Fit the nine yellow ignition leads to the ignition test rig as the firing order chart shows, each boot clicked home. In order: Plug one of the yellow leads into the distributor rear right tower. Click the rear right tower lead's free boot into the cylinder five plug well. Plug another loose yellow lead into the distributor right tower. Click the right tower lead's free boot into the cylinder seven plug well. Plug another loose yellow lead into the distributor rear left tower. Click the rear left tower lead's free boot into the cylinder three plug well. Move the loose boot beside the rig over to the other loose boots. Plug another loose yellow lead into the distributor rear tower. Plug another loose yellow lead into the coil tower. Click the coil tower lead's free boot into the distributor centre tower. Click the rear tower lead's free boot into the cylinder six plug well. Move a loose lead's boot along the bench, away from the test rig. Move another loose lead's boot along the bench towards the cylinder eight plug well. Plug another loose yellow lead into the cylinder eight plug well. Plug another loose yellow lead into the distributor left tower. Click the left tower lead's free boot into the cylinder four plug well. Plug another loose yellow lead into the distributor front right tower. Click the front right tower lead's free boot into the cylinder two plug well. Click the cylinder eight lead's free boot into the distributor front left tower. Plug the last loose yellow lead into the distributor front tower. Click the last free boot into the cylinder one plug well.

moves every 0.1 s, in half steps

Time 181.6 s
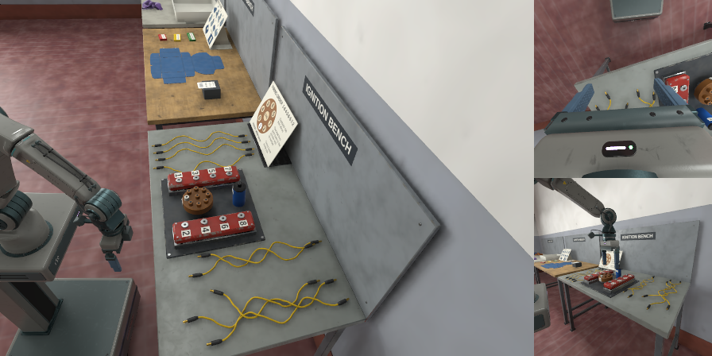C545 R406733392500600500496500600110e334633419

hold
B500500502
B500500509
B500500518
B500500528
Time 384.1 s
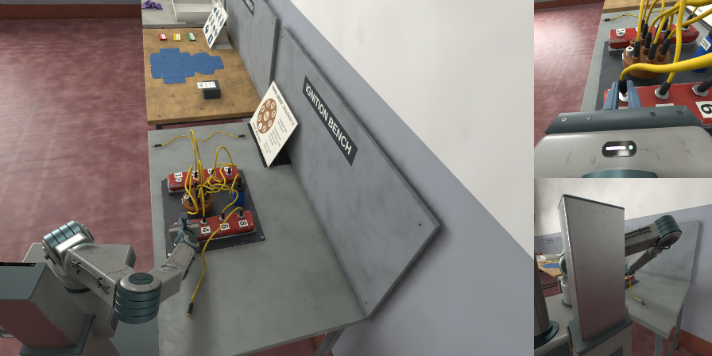C545 R438774458476546586596500527013e441693339

R500516500
hold
hold
hold
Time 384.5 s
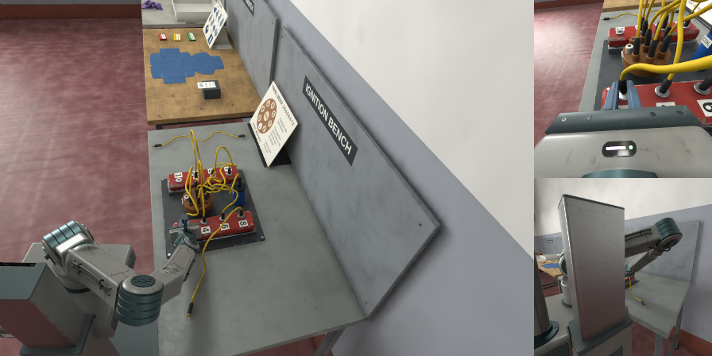C545 R439775458477545586596499527013e442696338

R498512499
R497524501497500501500
R497528501494500499500
R497526501
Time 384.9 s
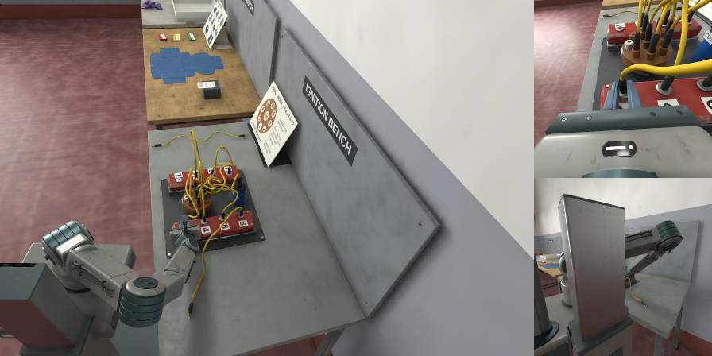C545 R439778458477546586596499527014e443698339

R499520502
R500520500499500502500
hold
hold
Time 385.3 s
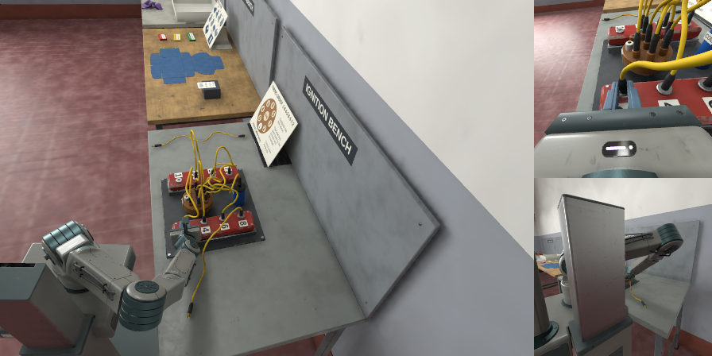C545 R439779458476543587596499527014e443701338

hold
R498508499
R498500499
R498498499
hold
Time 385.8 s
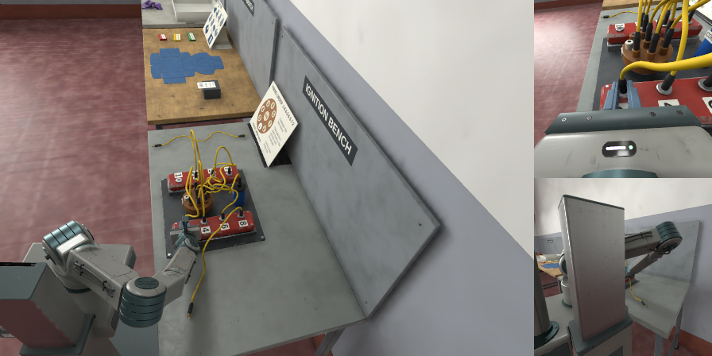C545 R439779458476546586596500527014e443698339

hold
R498498499500498500510
hold
hold
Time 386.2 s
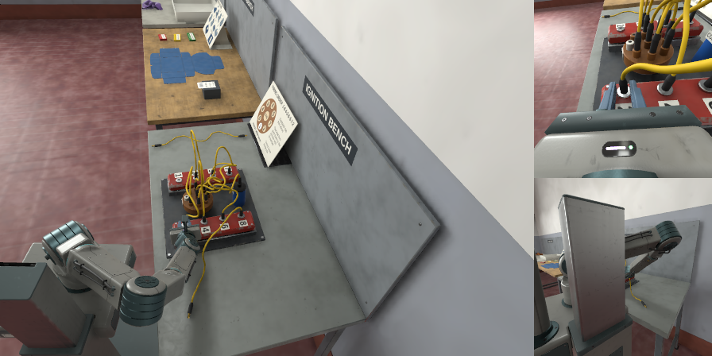C545 R438778458476546586596500527024e443698339

hold
R503492488
R510474469
R513462451498502499500
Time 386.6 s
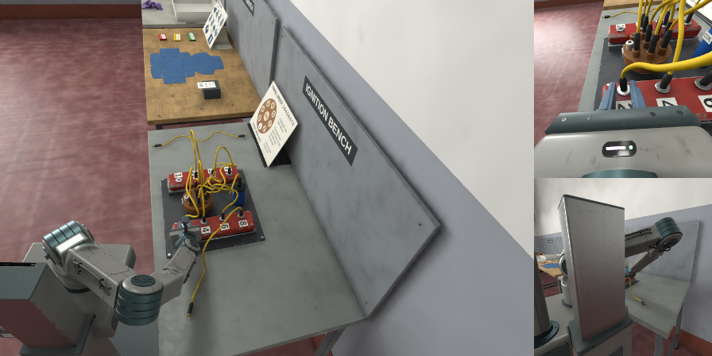C545 R439776455476546586596500527024e440694338

R515462443495502498500
R518466431482504496500
R523468411467508491500e420364527
R522474398452512489500e403350553
